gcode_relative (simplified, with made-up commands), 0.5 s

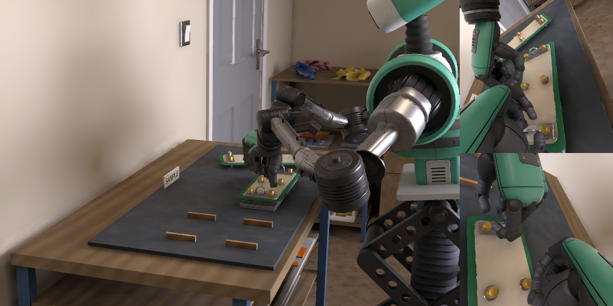R 437 0 67, 0 0 -100, 65 76 0, 0, tips 17 40 107, 19 52 108, 6 43 74, -10 40 66, -21 40 59. L 382 107 67, 0 0 -100, -37 93 0, 10, tips 18 -29 107, 18 -64 108, 6 -44 74, -10 -40 66, -22 -39 59. Base. Camera -4 1742 600, 28 -92 -26, -96 -29 1

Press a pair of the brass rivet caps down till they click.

T1 G91 G1 X0.3 Y0.2 Z-3.7
T1 M100 (middle) 0.4 -0.1 -5.4
T1 M100 (ring) 0.2 0.0 -4.4
T1 M100 (little) 0.5 -0.1 -3.0
T2 G91 G1 X0.3 Y0.2 Z-3.6 A0.0 B0.0 C0.0 S0.2
T2 M100 (thumb) -0.9 -6.6 0.5
T2 M100 (index) 0.3 9.1 0.2
